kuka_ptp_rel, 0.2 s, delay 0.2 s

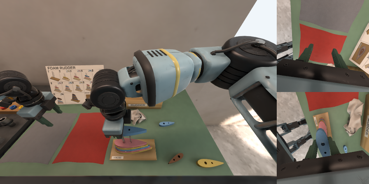R joints 124 2 -94 108 103 -82 15, 315 68 242, -1 0 -100, 100 0 -1, 33. L joints 130 78 -114 117 -87 85 -52, 399 403 195, 1 -1 -100, 100 0 1, 59. Torso joints 464. Base. Head 0 43. Camera 159 0 587, 73 0 -68, 0 -100 0

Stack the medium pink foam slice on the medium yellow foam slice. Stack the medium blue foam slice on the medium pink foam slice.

R: PTP_REL {A1 -0.79, A2 -0.12, A3 -0.81, A4 0.25, A5 -1.07, A6 0.62, A7 0.33}
R: GRIP(32.6)
L: PTP_REL {A1 0.03, A2 0.05, A3 0.01, A4 0.08, A5 -0.01, A6 0.03, A7 0.03}
